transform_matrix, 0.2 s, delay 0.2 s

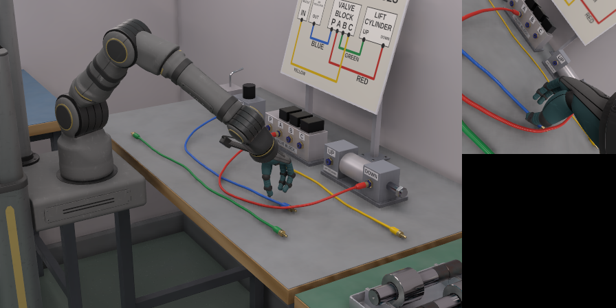R 386 -357 898, 0 0 -100, 98 20 0, 27, tips 13 20 105, 20 59 105, 5 59 105. Base. Camera -462 -1636 1617, 46 80 -38, 87 -50 -1
matrix: -0.200 0.980 0.002 0.386 0.980 0.200 0.001 -0.357 0.000 0.002 -1.000 0.898; gripper: 0.027; thumb: 0.013 0.020 0.105; index: 0.020 0.059 0.105; middle: 0.005 0.059 0.105
base: 0.000 0.000 0.000

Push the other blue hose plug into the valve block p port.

matrix: -0.197 0.980 0.001 0.385 0.980 0.197 0.003 -0.355 0.003 0.001 -1.000 0.872; thumb: 0.013 0.019 0.104; index: 0.020 0.060 0.105; middle: 0.005 0.060 0.105
